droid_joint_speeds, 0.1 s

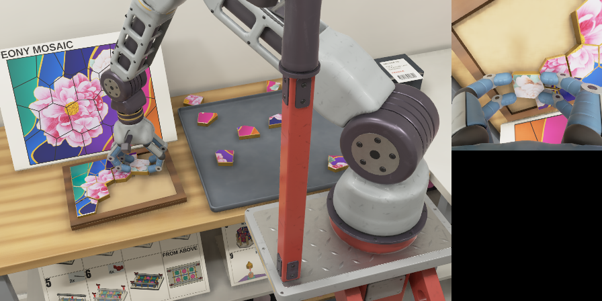R joints -41 53 96 0 31 -30, 659 387 23, -1 -1 -100, 31 95 -2, 41, tips 18 -29 131, 18 28 130, -18 26 130, -18 -25 130. Torso joints 516. Base. Camera -400 414 903, 76 -17 -63, -25 -97 -4

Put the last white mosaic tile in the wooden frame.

[0.00, 0.00, 0.00, 0.00, 0.00, 0.00, 0.70, 0.000, -0.020, 0.000, 0.000, 0.020, 0.010, 0.000, 0.020, 0.010, 0.000, -0.020, 0.010, 0.000, 0.000, 0.000, 0.00]
